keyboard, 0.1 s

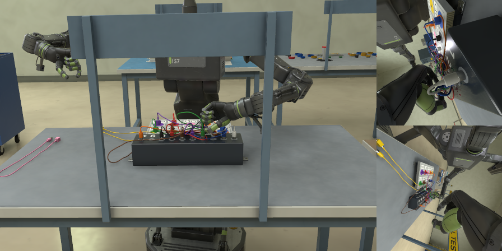R -439 259 1433, 40 51 -76, 89 -1 46, 13, tips 15 27 124, 15 66 125, 6 43 74, -10 40 66, -22 39 59. L 34 416 1237, -85 45 -29, 32 -1 -95, 13, tips 17 -27 106, 17 -67 107, 6 -43 74, -10 -40 66, -22 -39 59. Base. Camera 530, -1 31 95, 100 2 0

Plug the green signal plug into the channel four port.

R> x1 L> a2 f3
